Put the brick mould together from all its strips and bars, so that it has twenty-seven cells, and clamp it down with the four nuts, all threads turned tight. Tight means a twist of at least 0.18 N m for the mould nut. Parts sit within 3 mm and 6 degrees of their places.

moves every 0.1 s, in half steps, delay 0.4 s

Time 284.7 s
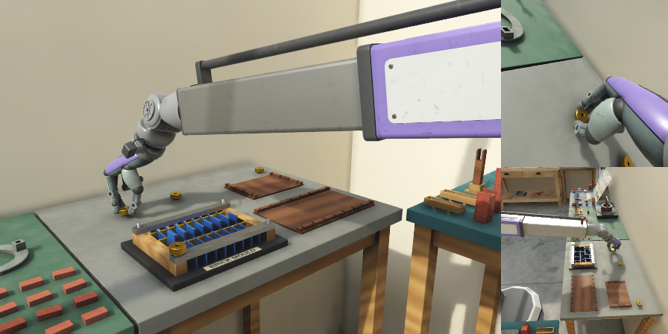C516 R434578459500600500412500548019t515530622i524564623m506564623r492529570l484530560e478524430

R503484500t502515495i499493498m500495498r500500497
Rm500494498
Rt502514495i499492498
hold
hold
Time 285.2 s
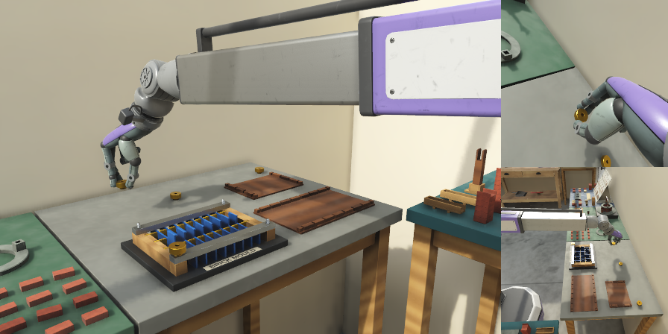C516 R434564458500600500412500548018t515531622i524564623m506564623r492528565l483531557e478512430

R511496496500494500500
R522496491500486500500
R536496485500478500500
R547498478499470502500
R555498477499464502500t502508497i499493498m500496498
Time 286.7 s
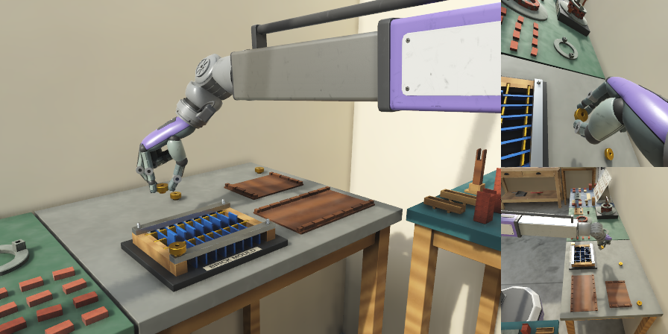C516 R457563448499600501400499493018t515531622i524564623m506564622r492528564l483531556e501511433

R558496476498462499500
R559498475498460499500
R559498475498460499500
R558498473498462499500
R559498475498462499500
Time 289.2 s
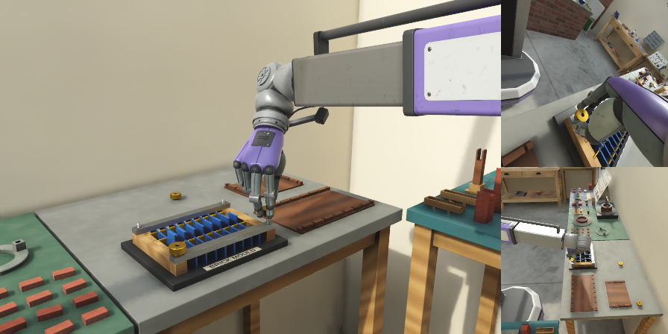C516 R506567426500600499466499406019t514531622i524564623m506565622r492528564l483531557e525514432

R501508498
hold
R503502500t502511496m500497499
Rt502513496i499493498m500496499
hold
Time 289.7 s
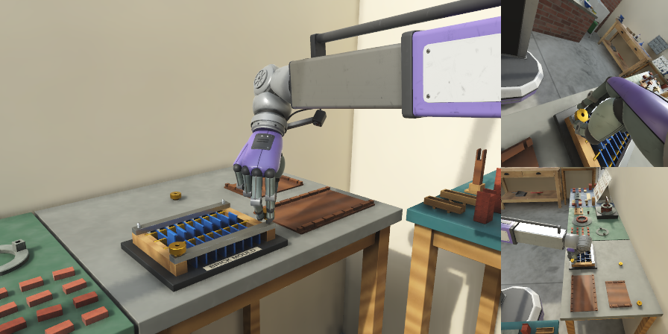C516 R506569426499600500471500404019t514531622i524564623m506565622r492528564l483531557e523515432

Rt502514496i499491498m500495499
Rt502513495
R501498498500508500500
R501498498500544500500
R503500500500584500500t502511496i498492498m500496498
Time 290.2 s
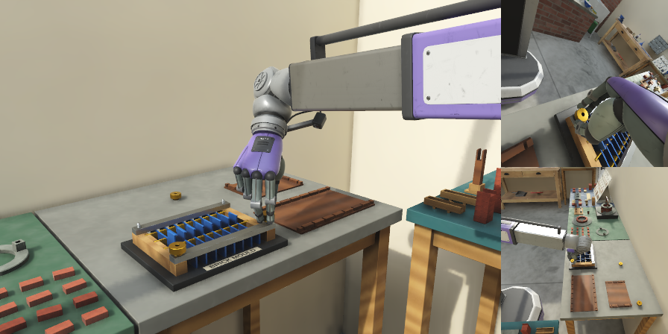C516 R506569426499600500471500404018t515531621i524564623m506565623r492528564l483531557e523516432

R503498500500606500500
R501498498500610500500t502512496i498491498m500495498
R501498498502612501500t502513496
R501498498502612501500
R500498500502612501500
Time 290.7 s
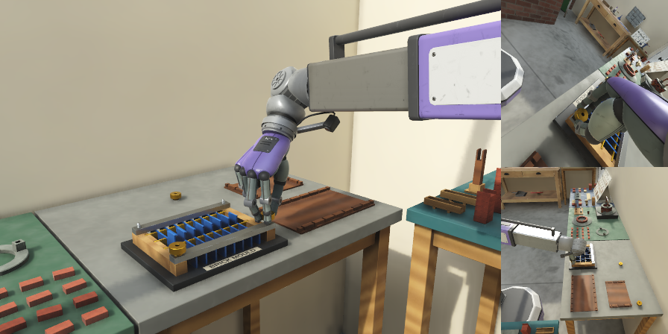C516 R506569426500600500436500423018t515531621i524564623m506565623r492528564l483531557e530516429

R500498500502610501500
R502498501503612500500
R502498501501610498500
R500498500502606501500
R500498500502604501500
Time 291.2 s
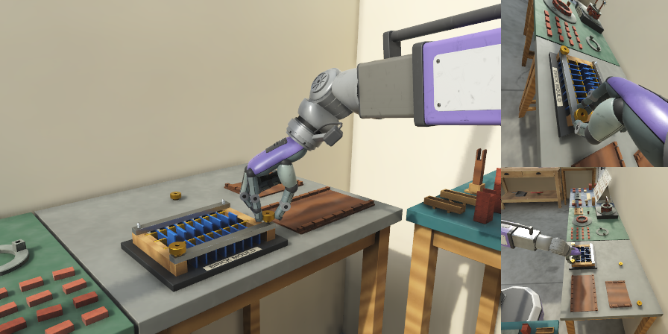C516 R506569426500600499400500502018t515531621i524564623m506564622r492528564l483531557e545515407

R500498500503604500500
R500498503501604498500
R500498503501608498500
R500498503501612498500
R503498502501612498500t503515495i499493498m500497499
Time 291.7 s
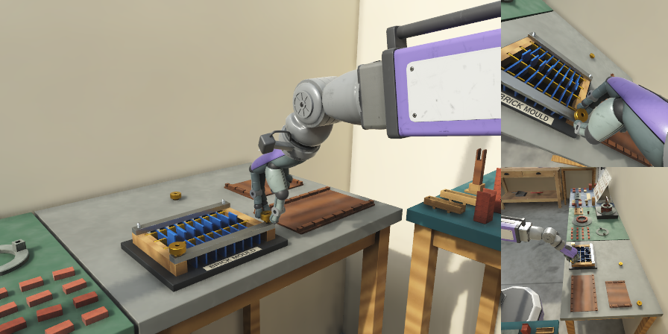C516 R506569425500600499453501588018t515531622i524564623m506564622r492528564l483531557e539515384

R503496502500612497500
R503496502498614499500
R504498501497614498500t502514495i499495499
R504498501497612498500t501506498i500498499m500498499r500500499
R503496500497610498500t500499500i500501500m500500499r500500501l500500499
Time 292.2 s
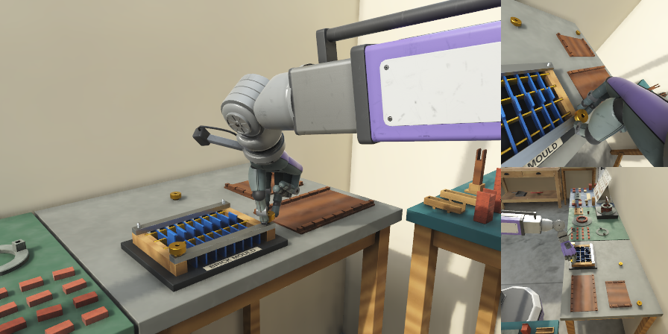C516 R506569425499600500546500589018t514530622i524562623m506564622r492528564l483531557e517515381

R503496500497550498500m500501500r499500500l500500499
R503498500496466499500t500499500i500501500r500500499l500500501
R504498495497408500500t500499500i500502500m500501500r500500499l500500501
R504498495498390499500t500498500i500503500m500502500
R502498497500386500500t500496500i500504500m500503500
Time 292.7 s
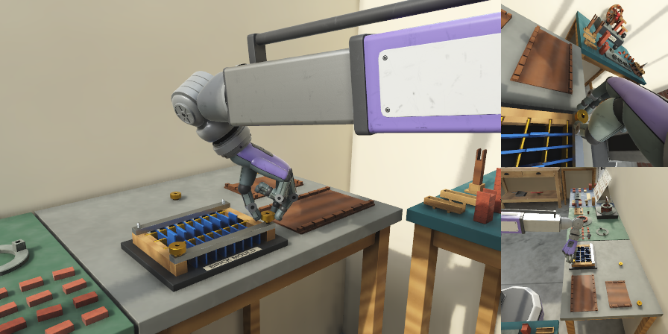C516 R506569426499600501598500520019t514530622i524562622m506565623r492528565l483531556e498516399

R503498500500386500500
R504498498500388500500t500498500i500503500m500502500r500500503l500500502
R504498498500388500500r499502509l500500505
R504500498500388503500t501500500i500502500l500500510
R503498500500392503500r499502508l500500510
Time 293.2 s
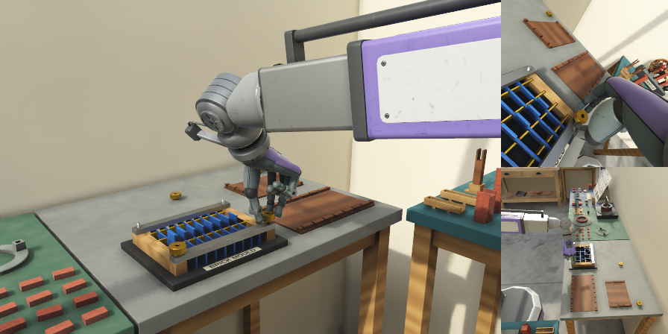C516 R506569426500600500557500582027t514526622i524566622m506568623r492528565l483531556e509515385

R504498501500394503500r500501505l500501509
R503498502500398503500r500501503
R503498502499398502500l500501502
R502498501499392502500l500501502
R502498501498390503500r500499500
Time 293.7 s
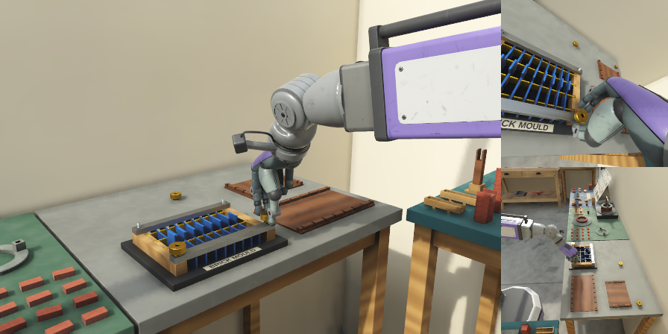C516 R506569425501600500463501593030t515525622i524569622m506570623r491530575l482531566e533515381

R502498501498388503500r500499500
R502496501498386503500r500500499
R499496502498386503500r500500499
R499496502496386502500
R502496501496388502500
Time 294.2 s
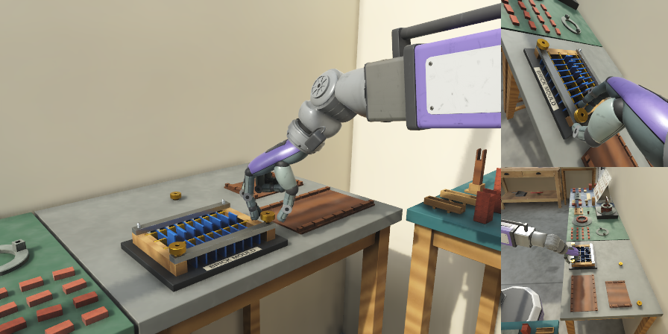C516 R506569425502600501403501525030t515525622i524569622m506570623r491531578l482532570e545515397

R502496501497388500500t500503500m500498500
R500496500497386500500t500505500i500497500m500496500
R500496500497406500500i500493500m500496500
R500496500497450500500t500504500m500496500
R501496498497484500500t500504500i500498500m500496500
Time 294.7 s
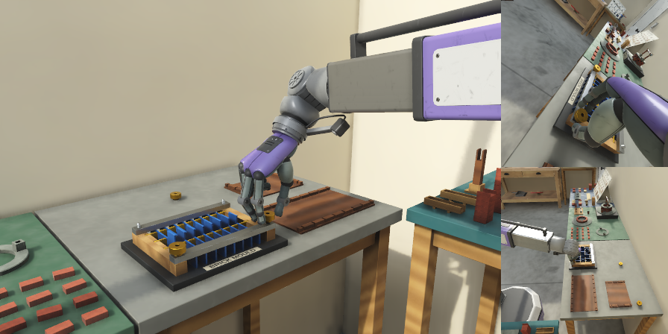C516 R506569426500600501420501440030t515525622i524569622m506570623r491531578l482532570e537516422

R503496500t500502499i500502500m500499500
Rt500507498i499500500m500498499r500500497l500500499
R503498500500520500500t501508497i499498499r500499496l501499496
R501498498500562500500t500505499i499498500r500499496
R501498498500596500500t501506498m500497499r500499496l502499496
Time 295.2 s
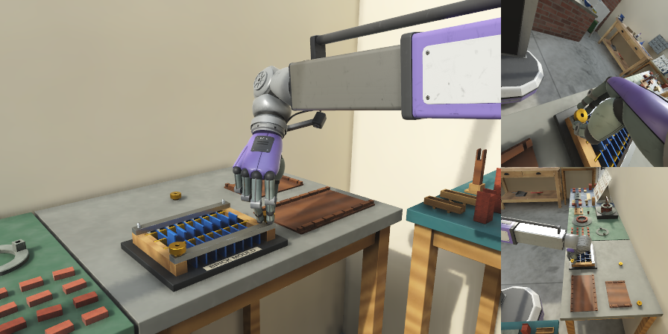C516 R506569426499600500471500404021t515529622i524565623m506565623r491531578l482532570e523516431

R501498498500610500500t501507498i500497500m500495498r500499496l502500496
R504498498499612502500t502509497i500495499r500499496l502500496
R502498497500610503500t502510497i499494499r500499496l501500496
R502496497502614501500t503512496i499494498m500496498r500499496l500499496
R502496497502614501500r500499496
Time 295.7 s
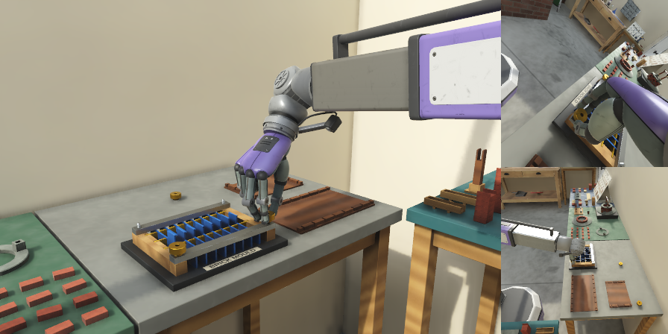C516 R506569426501600500430500428019t515531621i523566623m506564622r491530574l483531565e532516428

R501498498502612501500t504514496i499493499m500494499r500499496l500500497
R500498497503612500500t504513496i499493499r500500496
R500496497503610500500r500500496
R500498497503606500500
R498498499502604501500
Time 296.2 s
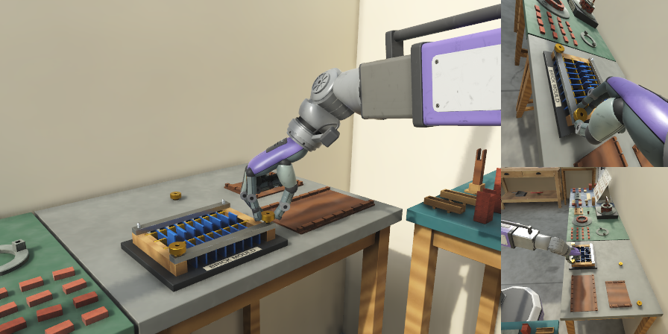C516 R506569426500600499402501520017t514532621i524565622m506563621r492529569l483530559e545515405

R498498499503606500500i499493498r500500497
R498498499501606498500
R497498500501608498500
R499498502501612498500t505514496m499495498
R499498502502612497500
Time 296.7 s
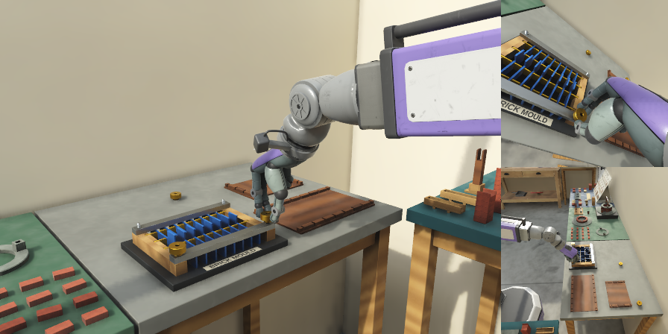C516 R506569425500600499460501592017t514531621i524564623m507562622r492528566l483531557e538515384

R499498502501614498500
R499498502500612497500
R499498504500614497500t504511497i499496499m500497499
R499498504498612499500t501503499i500499500m500499500r500500499l501500500
R500498503498592499500t500499500i500501500m500501500r500500501l501500500
